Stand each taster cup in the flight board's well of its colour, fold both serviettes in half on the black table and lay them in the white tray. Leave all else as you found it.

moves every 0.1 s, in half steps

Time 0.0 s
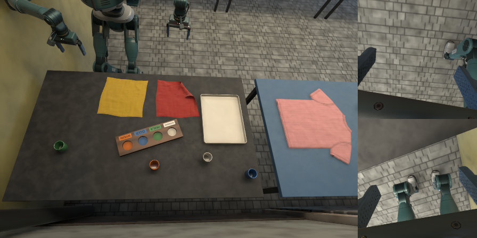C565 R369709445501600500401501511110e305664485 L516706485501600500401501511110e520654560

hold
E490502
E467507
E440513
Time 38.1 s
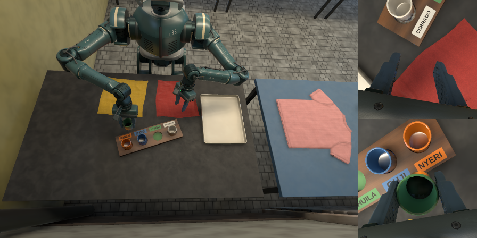C565 R457720340501594465400500496048e390670398 L521716368485594470443517581044e596691404

R606500529500476500500 L561492553516532486500
R604506529500478498500 L561492553514532486500
R602514529500480498500e560500471 L559492551514532486500
R590520525502482500500e558500475 L559494551514532486497
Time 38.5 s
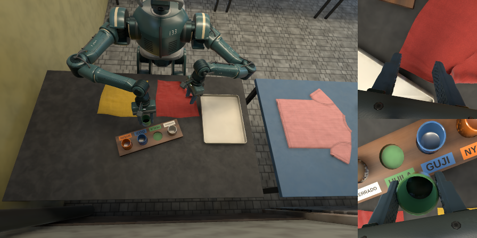C565 R479722346507594466402500480048e402670391 L534714380489598483466512593041e605687412

R568520519500486500500 L559498549514532486500
R542514513500492500500 L561504551516530486500
R518506506 L565510555516530486500
L563516553512528486500
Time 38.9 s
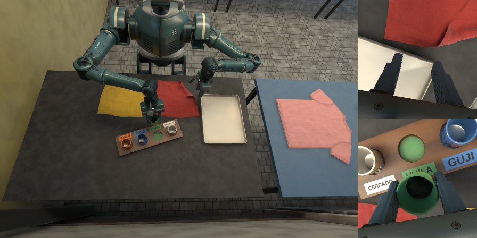C565 R487724348508594467403500475048e410671388 L548715391496600496489504599041e613685422

L553518543510524488500
L534514528508516494500
L514506512
hold
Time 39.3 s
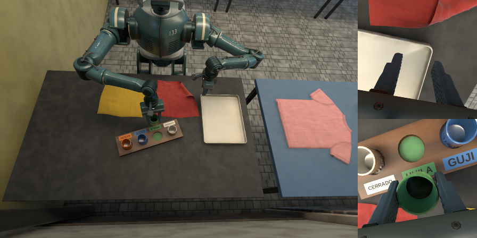C565 R487724348508594467403500475048e410671388 L554718396499600500499500600041e617685430

L500500500500500498500
hold
hold
R506510478
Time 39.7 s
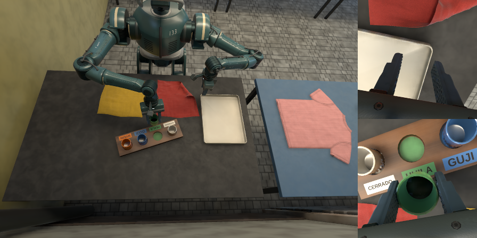C565 R487724348508594467403500475048e410671388 L554718396500600500499500600041e617685429

R515520454
R523528438
R523528436
R517530450
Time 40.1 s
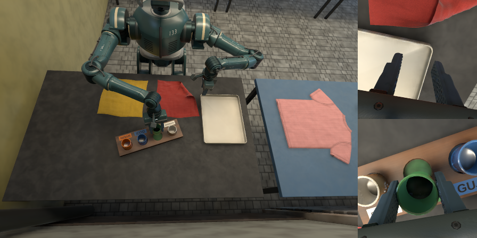C565 R491730335508594467403500475048e417674386 L554718396500600500499500600041e617685429

R508528470
R504528486
R502528496
R502528500
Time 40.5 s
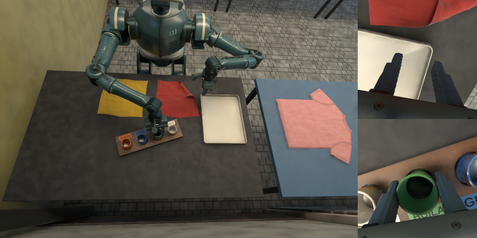C565 R492736333508594467403500475048e420678386 L554718396500600500499500600041e617685429

R500526500
R500516500
hold
hold
R500500500500498500516
